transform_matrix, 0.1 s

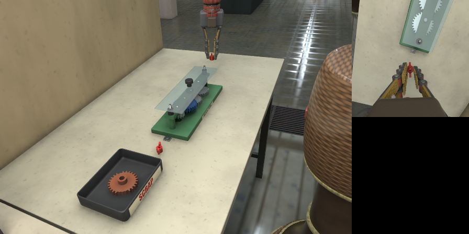R 649 -187 133, 1 0 -100, 86 51 1, 17. Base. Camera 83 808 571, 52 -65 -55, -81 -58 -8
matrix: -0.509 0.860 0.015 0.649 0.860 0.509 -0.005 -0.187 -0.011 0.010 -1.000 0.133; gripper: 0.017
base: 0.000 0.000 0.000

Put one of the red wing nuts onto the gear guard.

matrix: -0.502 0.865 0.001 0.644 0.865 0.502 -0.004 -0.158 -0.004 -0.001 -1.000 0.169; gripper: 0.010
